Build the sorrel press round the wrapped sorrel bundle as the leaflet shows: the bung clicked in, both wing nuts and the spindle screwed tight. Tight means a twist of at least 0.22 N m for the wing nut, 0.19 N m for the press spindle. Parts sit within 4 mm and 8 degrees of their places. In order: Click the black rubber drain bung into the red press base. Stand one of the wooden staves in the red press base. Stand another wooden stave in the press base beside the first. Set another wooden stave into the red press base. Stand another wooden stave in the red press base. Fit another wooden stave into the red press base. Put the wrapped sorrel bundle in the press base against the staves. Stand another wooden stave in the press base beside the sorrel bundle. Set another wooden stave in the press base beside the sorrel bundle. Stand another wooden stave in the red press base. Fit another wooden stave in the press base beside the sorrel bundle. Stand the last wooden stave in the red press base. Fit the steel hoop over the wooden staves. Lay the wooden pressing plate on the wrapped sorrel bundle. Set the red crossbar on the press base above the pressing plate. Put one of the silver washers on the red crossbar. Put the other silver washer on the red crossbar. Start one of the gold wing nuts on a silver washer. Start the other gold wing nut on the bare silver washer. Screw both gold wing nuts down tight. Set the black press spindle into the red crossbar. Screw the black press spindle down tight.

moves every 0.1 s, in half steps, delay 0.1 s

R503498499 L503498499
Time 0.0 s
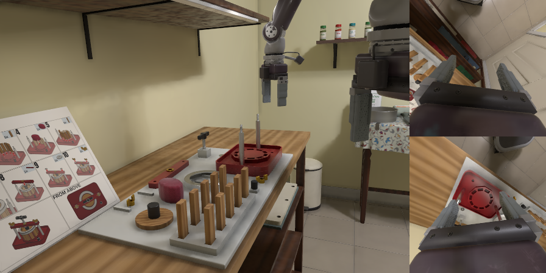C514 R558540520501600500531500405094e594426503 L567535362501600500531500405094e614429376

L513504504
L530510512
L550518521
L565526528
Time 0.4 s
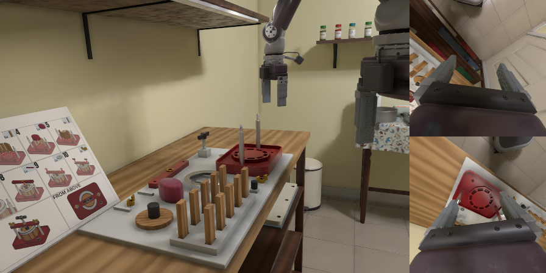C514 R557540520501600500531500405094e594426503 L573537364501600500531500405094e616427377

L576530531
L580532533
L576530531
L567526528500500500500
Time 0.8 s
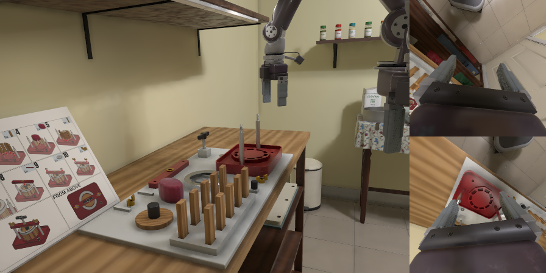C514 R558540520501600500531500405094e594426503 L587543370501600500531500405094e619425379

L552520521
L535514514
L521508507502500501500
L510502503
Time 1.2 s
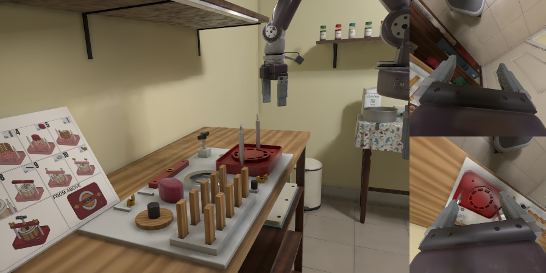C514 R558540520501600500531500405094e594426503 L596548375500600500531500405094e621425381

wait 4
L503498499
hold
hold
L504498499 B500500499
B503499493
